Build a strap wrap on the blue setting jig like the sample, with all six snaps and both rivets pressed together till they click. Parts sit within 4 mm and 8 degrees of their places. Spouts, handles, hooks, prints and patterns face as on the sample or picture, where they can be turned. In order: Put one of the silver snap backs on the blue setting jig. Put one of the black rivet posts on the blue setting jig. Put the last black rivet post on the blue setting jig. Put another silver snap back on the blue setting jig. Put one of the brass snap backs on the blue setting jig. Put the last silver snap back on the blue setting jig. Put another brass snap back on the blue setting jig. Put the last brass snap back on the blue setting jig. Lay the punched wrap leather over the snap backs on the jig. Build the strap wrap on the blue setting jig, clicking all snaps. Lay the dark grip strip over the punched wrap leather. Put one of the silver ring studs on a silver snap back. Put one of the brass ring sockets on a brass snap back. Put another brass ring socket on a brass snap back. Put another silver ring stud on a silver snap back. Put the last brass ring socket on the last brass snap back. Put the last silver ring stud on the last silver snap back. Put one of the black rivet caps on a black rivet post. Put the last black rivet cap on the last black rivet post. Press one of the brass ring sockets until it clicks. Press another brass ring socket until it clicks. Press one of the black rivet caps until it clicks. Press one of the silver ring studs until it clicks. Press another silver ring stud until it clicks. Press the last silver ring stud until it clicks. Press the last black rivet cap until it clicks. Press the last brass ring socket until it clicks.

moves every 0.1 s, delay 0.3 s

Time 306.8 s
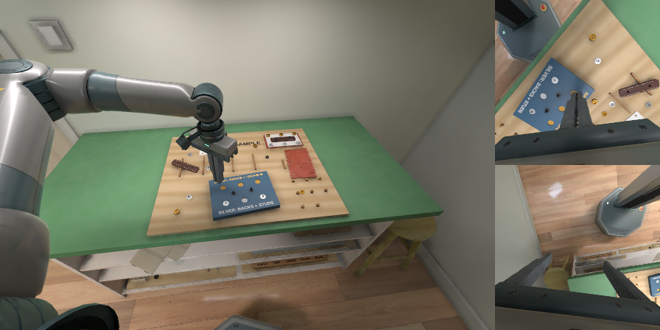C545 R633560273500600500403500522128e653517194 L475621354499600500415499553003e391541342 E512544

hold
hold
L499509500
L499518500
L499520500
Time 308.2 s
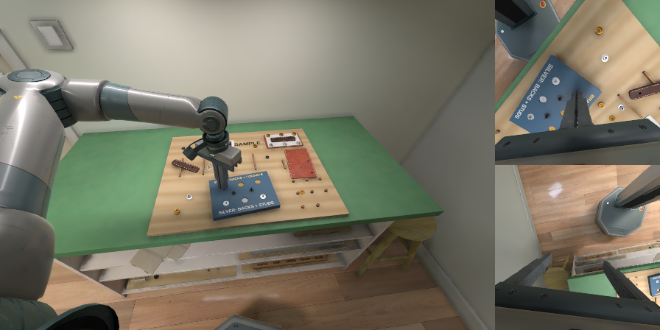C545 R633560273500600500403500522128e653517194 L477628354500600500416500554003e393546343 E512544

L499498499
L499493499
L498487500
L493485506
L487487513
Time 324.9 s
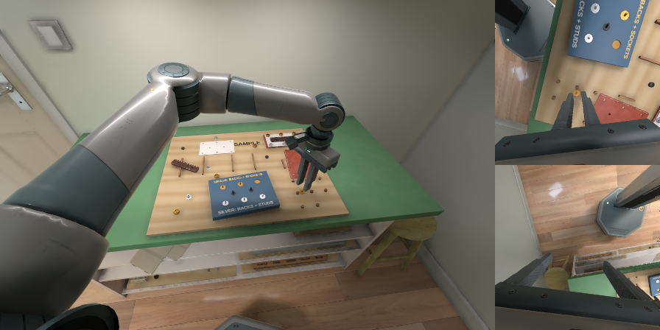C545 R632559273500600500403500522128e652516194 L543627352500600499447500585020e459546351 E512544

L499505500
L499511500
L499513500
L499510499
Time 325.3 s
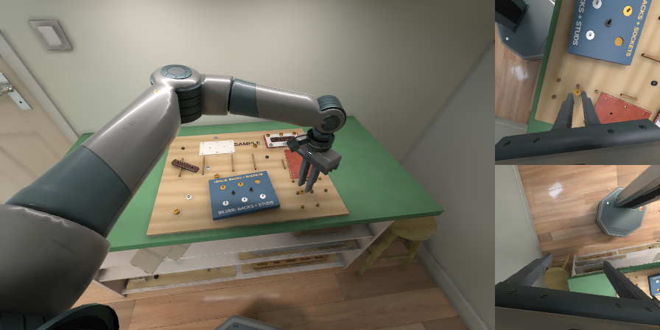C545 R632559273500600500403500522128e652516194 L544627352500600500447500585020e460547351 E512544

L499505499
hold
hold
hold
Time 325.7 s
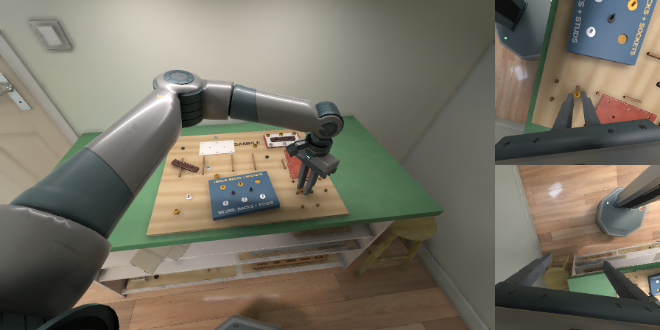C545 R632559273500600500403500522128e652516194 L544632352500600500447500585020e460549351 E512544

L499499499500500500480
hold
hold
hold
L499495500
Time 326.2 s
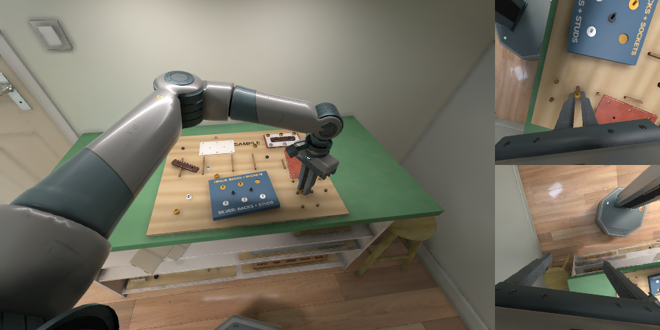C545 R632559273500600500403500522128e652516194 L544632352500600500447500585004e460550351 E512544

L499488500
L494479501500498500500
L486473502500496500500e489481501
L472472505500491500500
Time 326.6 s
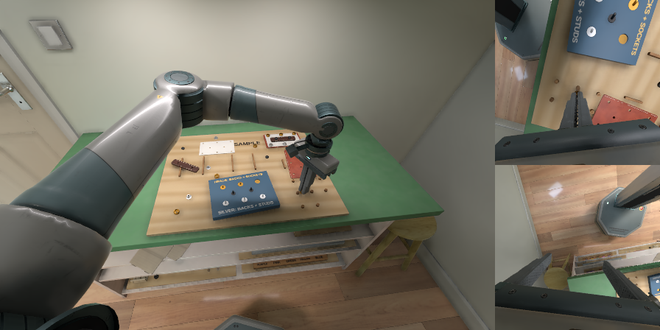C545 R632559273500600500403500522128e652516194 L544631352500600500447500585003e460550351 E512544

L457476509500486500500
L445484512500482500500
L439492513499480500500
L439498513499481500500e446498500
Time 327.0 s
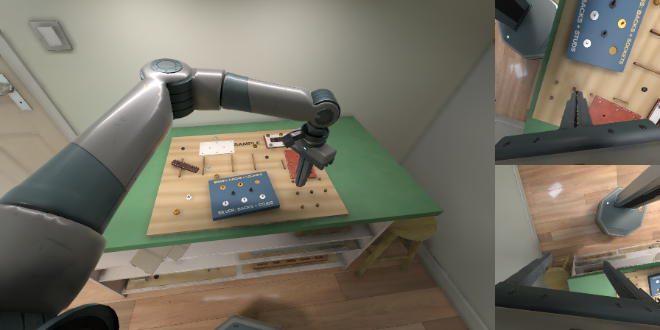C545 R632560273500600500403500522128e652516194 L538623353500600500441500581003e455544352 E512544

L444501512499482501500e449497497
L454502510500485501500
L467503507500489501500
L480502504500494500500
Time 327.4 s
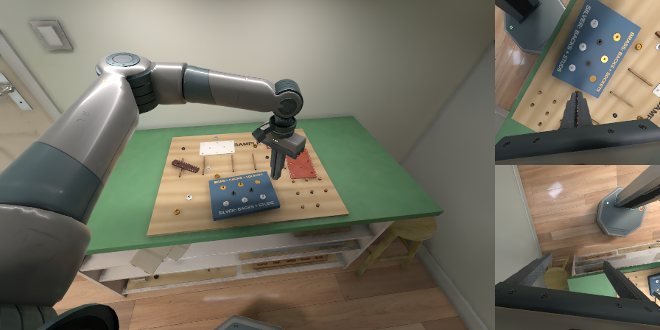C545 R632560273500600500403500522128e653517194 L518620358501600500424501564003e436542353 E512544

hold
hold
hold
L499509499
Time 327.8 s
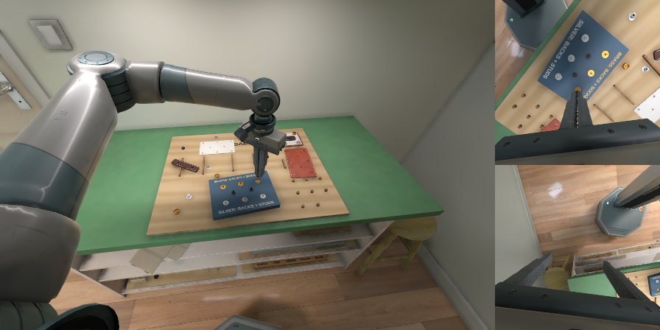C545 R632559273500600500403500522128e653516194 L507621361500600500416501554003e423541352 E512544

L499518499
L499521499
L499515500501500500500
L499507500
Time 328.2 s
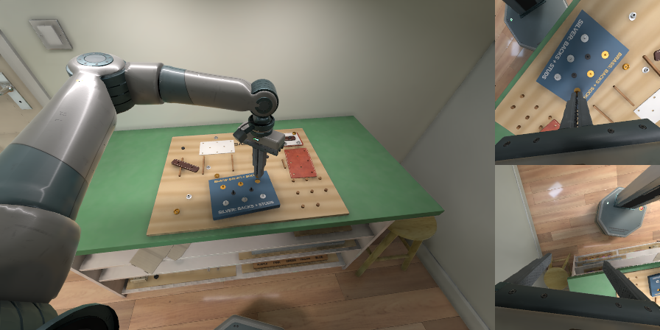C545 R632559273500600500403500522128e653516194 L507622361500600500416500554003e423541352 E512544

hold
L499501499
hold
hold
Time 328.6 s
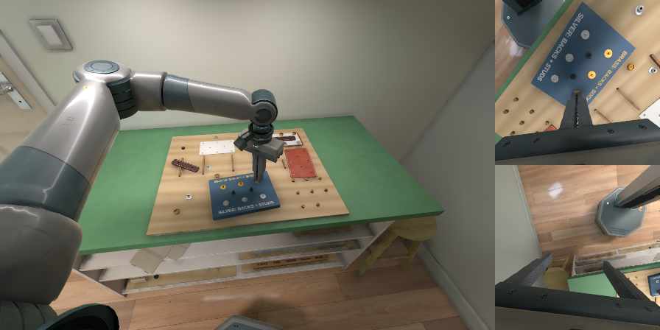C545 R632559273500600500403500522128e653516194 L507628361500600500416500554003e423545352 E512544

L499499499500500500540
L499499499500500500540
L499499499500500500540
L499499499500500500540
L499499499500500500540
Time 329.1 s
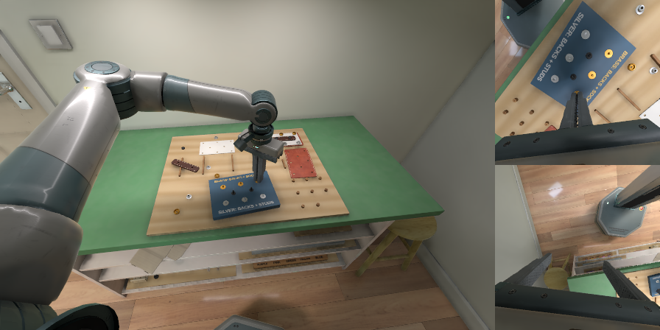C545 R632559273500600500403500522128e653516194 L507628361500600500416500554005e423545352 E512544

L499499500500500500529
hold
hold
L499498499
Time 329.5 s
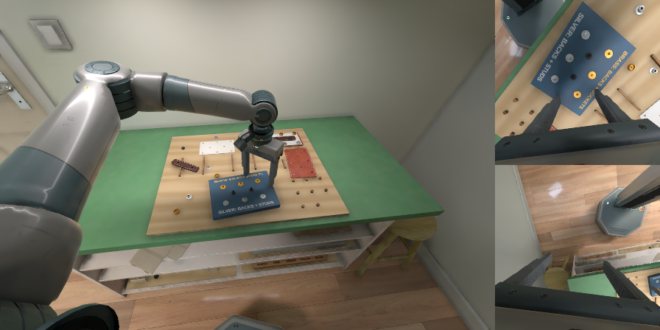C545 R632559273500600500403500522128e653516194 L507628361500600500416500554085e423545352 E512544

L499493499
L500486500500499500500
L505484504500497500500
L512487510500494500500
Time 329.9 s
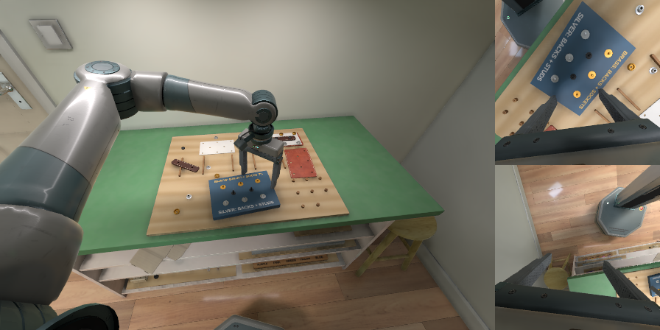C545 R632559273500600500403500522128e653516194 L507628361500600500416500554104e423545352 E512544

L523492520500489500500
L532495529500485500500e539500504
L538497534500482500500e547500503
L540498536501481500500
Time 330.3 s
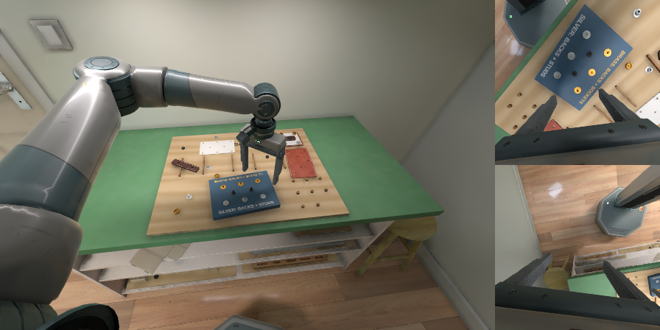C545 R632559273500600500403500522128e653516194 L509623363500600500414500551104e425543352 E512544

L541499537501481500500
L541499537501481499500
L541500537501481499500
L540502537501481499500
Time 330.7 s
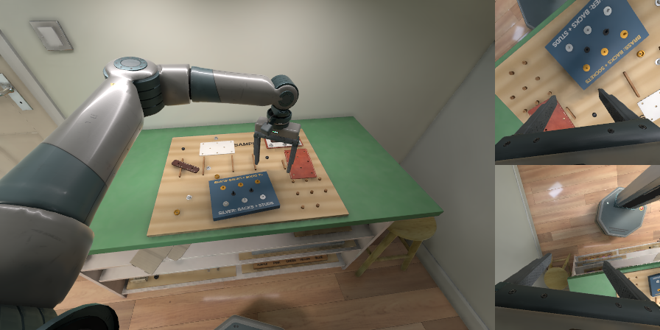C545 R632560273500600500402500522128e653517194 L521623374499600499405500533104e440544353 E512544

L538504535502482500500
L534506531502484500500
L526509523502488500500
L516510515501492500500
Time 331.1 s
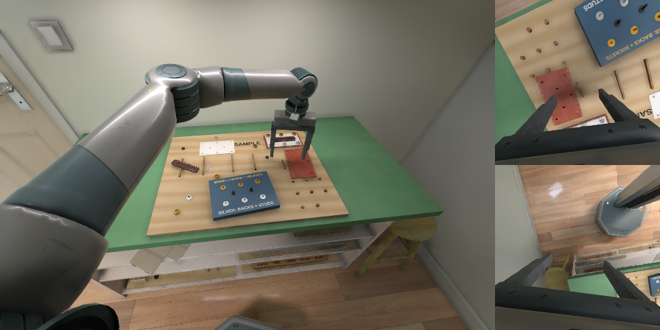C545 R632560273500600500402500522128e653516194 L536623387500600499400500510104e460547351 E512544

L507508507501496500500
hold
hold
L498499499501500499500
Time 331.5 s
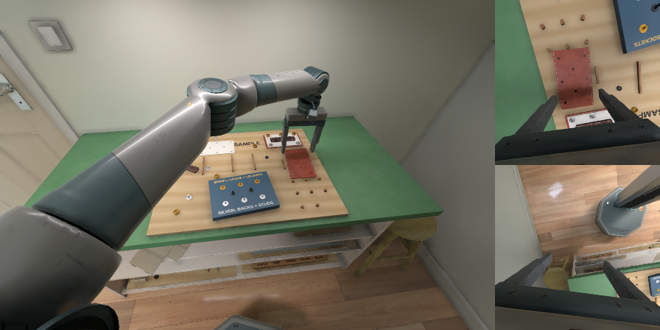C545 R632560273500600500403500522128e652516194 L547626396499600499400499493104e479552345 E512544

hold
hold
L499499499
hold
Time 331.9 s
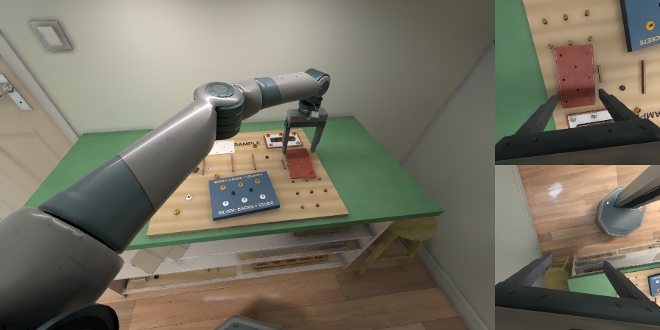C545 R632560273500600500402500522128e652516194 L548627397500600500400500492104e481553345 E512544

L499501499
L499504498500500499500
L499506498500500498500
L499506498501500497500
L499506498501500497500e494501503
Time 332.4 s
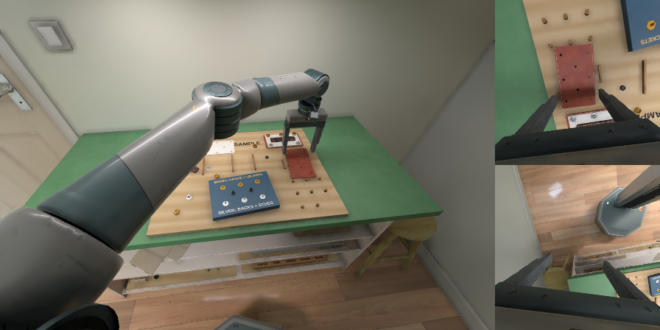C545 R632560273500600500403500522128e652516194 L548628397500600500400500492104e480553345 E512544

L499506497501500496500
L499505497
L500504497
L500503496500500499500
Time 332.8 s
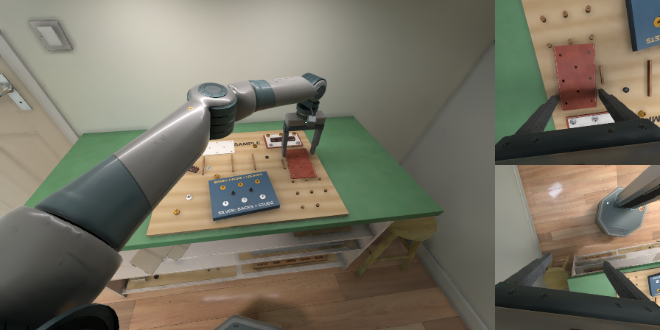C545 R632560273500600500403500522128e652516194 L548630397503600501400503492104e477554346 E512544

L500501494
L500500493
L500499492
L500499492
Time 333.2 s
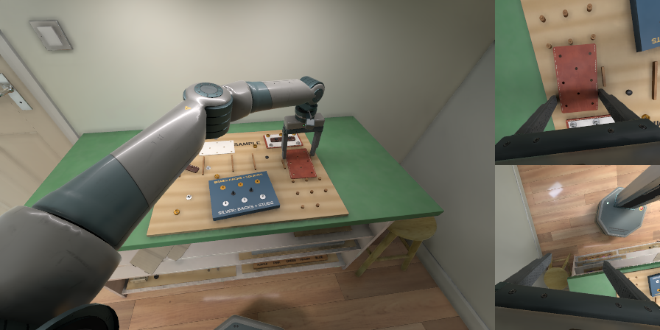C545 R632560273500600500403500522128e652516194 L548632396506600501401506492104e475554347 E512544

L500499492
L500499492
L500499492
L500499492
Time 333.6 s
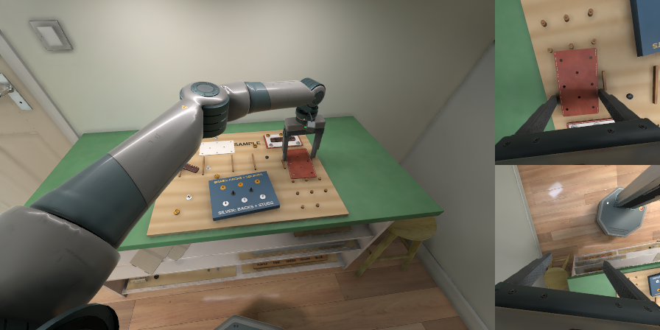C545 R632560273500600500403500522128e653516194 L549632394506600501401506492104e473554348 E512544

L499499492500501500500
L499499492
L499499492
L500498492
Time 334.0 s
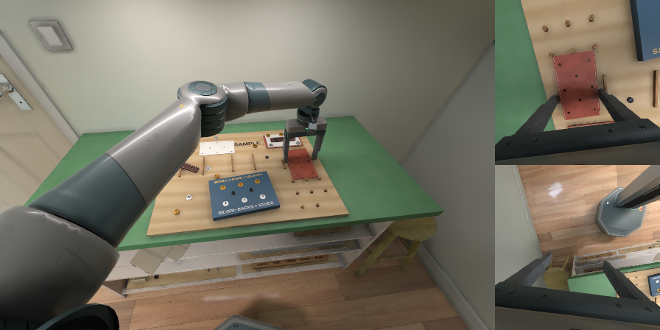C545 R632560273500600500403500522128e653516194 L549632391506600501401506492104e472554348 E512544

L500498492499501499500
L500498493
L500499494500501500500
hold
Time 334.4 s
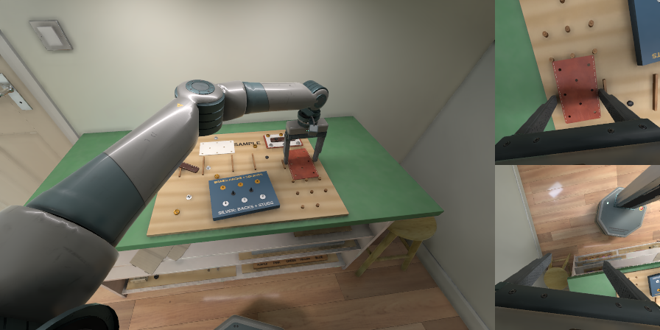C545 R632560273500600500403500522128e653516194 L549632389506600501400506493104e470553349 E512544

hold
hold
L499499500500498500487
L498499500500497499500
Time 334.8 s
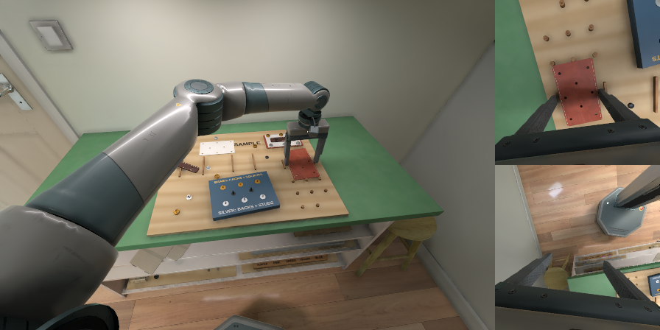C545 R632560273500600500403500522128e653516194 L550632387506600501400506494104e470553349 E512544

L499499500500497499500
hold
L499499499500499500500
hold
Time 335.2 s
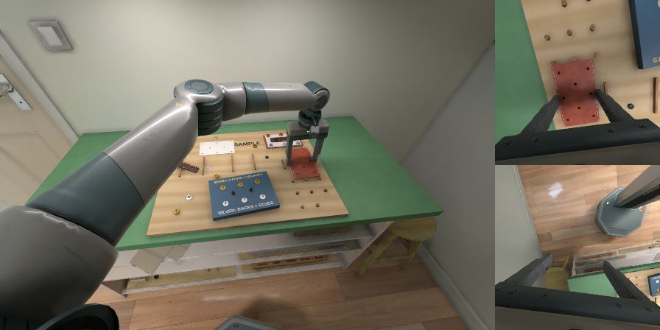C545 R632560273500600500403500522128e652516194 L549632387506600501401506491091e470553349 E512544

hold
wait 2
L499490500
L498481499500501500500
L493472495500505500500
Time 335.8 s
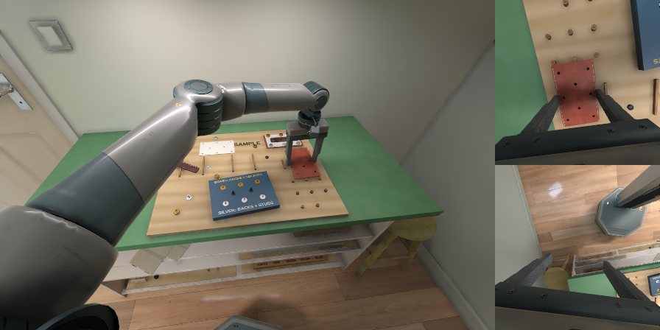C545 R632560273500600500403500522128e652516194 L549633387506600501401506490091e469553349 E512544

L485470489500511500500e482481504
L471474480501520501500e466478507
L460479473501528502500
L453488468501533503500
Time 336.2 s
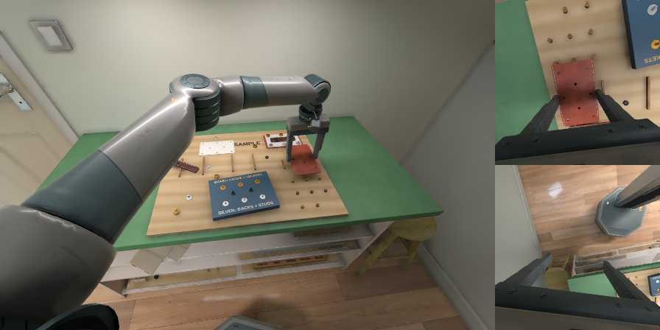C545 R632560273500600500403500522128e652516194 L548626387506600501400506494091e468551349 E512544

L451494466500536504500
L450498465500536504500
L450499465499537504500e455495501
L450499465499537503500e454494499
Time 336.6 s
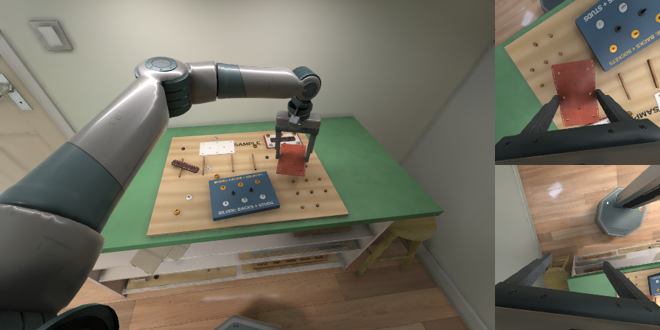C545 R632560273500600500402500522128e653517194 L535620378504600501404503527091e453543352 E512544

L450500465499537502500
L451500465499536501500
L452501466499536500500
L455502468499534500500
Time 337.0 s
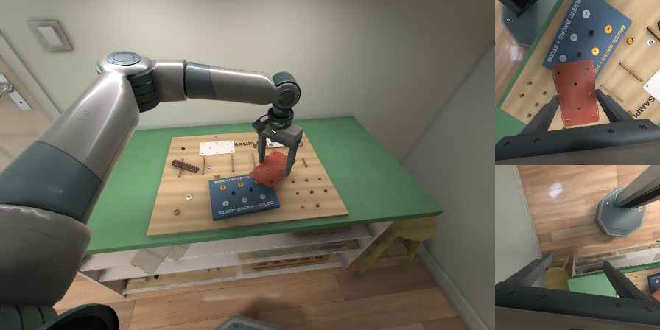C545 R632560273500600500403500522128e653517194 L518619365500600501426500567091e436541353 E512544

L459504471499530501500
L469505478499523501500
L479506484499515501500
L489505491500508500500
